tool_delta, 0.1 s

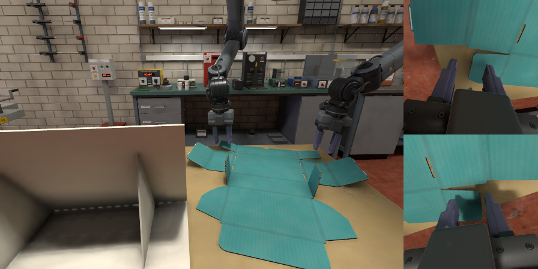R 84 321 780, 10 99 -3, -96 11 25, 42. L 439 312 684, -10 99 3, -96 -10 26, 42. Base. Camera 364, 0 36 93, 100 1 0

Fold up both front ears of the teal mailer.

R499501501500500500500 L497497518 B500500500
